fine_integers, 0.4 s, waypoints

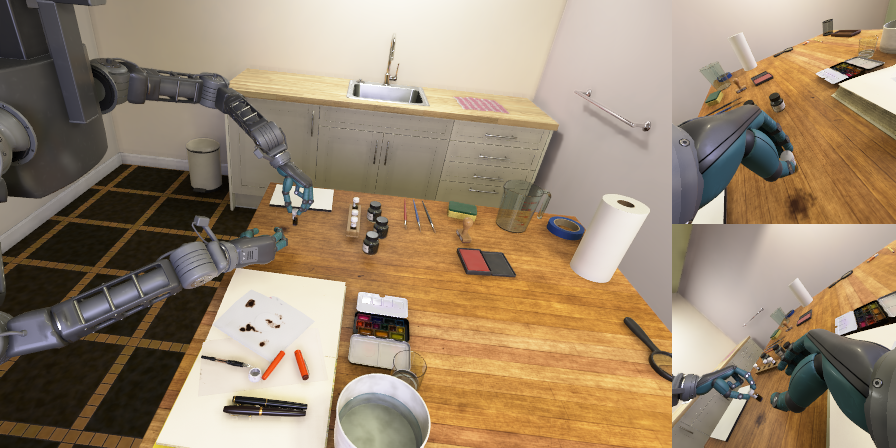R 526 -80 1043, 3 96 -27, 100 -3 0, 35, tips 15 21 124, 23 71 125, 7 72 125, -10 40 66. L 579 133 989, -3 -26 -96, -99 14 0, 13, tips 15 -32 125, 24 -59 126, 7 -59 125, -10 -42 56. Base. Camera 662 -890 1594, 3 85 -53, 100 2 8
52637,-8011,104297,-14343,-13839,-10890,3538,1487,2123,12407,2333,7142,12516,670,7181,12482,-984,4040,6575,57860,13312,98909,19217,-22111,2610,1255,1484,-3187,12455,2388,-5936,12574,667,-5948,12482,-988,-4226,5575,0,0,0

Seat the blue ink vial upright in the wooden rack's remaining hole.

52650,-8004,104301,-14342,-13839,-10890,3532,1472,2110,12415,2336,7136,12518,664,7278,12469,-989,4063,6566,66106,19466,101596,19220,-22105,2601,0,1677,-4580,12021,2271,-5169,12354,608,-5447,12283,-986,-4278,5568,-4,-9,0
